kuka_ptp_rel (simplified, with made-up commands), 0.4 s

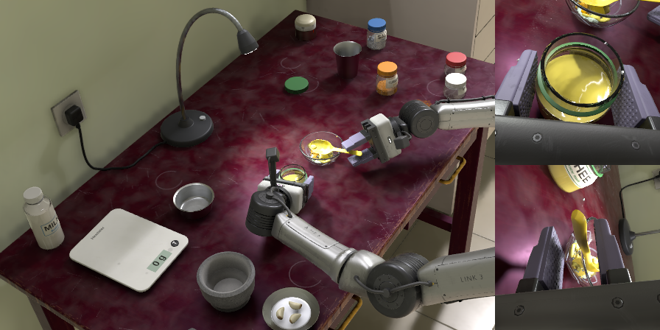R joints 35 30 -47 95 61 -24 92, 612 -69 60, 63 74 -25, 39 -2 92, 32. L joints 51 10 -28 47 -85 70 -79, 695 65 47, 16 -93 -34, -99 -17 1, 69. Torso joints 235. Base. Camera 61 1084 1168, 45 -60 -66, -85 -52 -10

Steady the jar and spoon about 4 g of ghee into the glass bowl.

R: PTP_REL {A1 -0.66, A2 1.25, A3 0.53, A4 1.57, A5 0.07, A6 -0.27, A7 0.42}
L: PTP_REL {A1 0.03, A2 0.00, A3 -0.04, A4 0.00, A5 -0.06, A6 -0.05, A7 -0.04}
L: GRIP(94.0)
